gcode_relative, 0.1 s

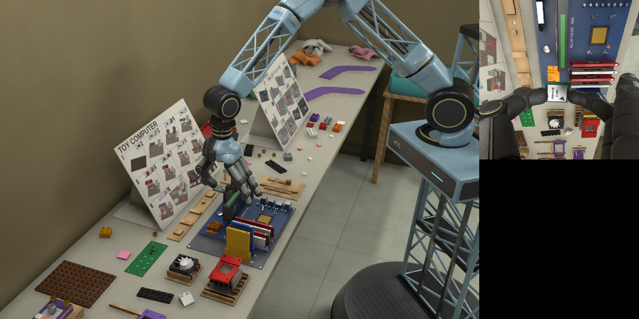R 734 -108 143, 1 4 -100, -72 70 2, 30, tips 0 -30 158, 30 107 171, 0 23 160, -30 104 172. Camera 1098 1171 1015, -27 -82 -50, -95 30 1

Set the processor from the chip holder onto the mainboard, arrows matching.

G91 G1 X-21.3 Y1.6 Z-4.7 A-0.2 B0.2 C0.6 S15.0
